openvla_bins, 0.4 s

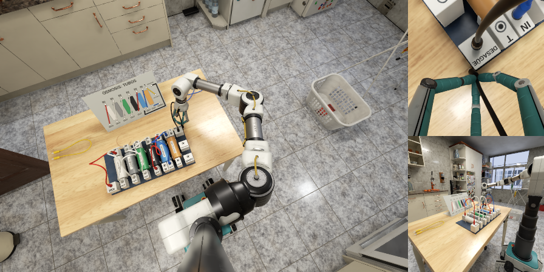R -141 -85 1172, -8 54 84, -71 -62 33, 1, tips 0 -5 200, 9 5 201, -5 3 200. Base. Camera 1122, 0 -36 -93

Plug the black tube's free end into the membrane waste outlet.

131 120 118 128 128 128 32 128 128 128 128 128 128 128 128 128 128 128 128
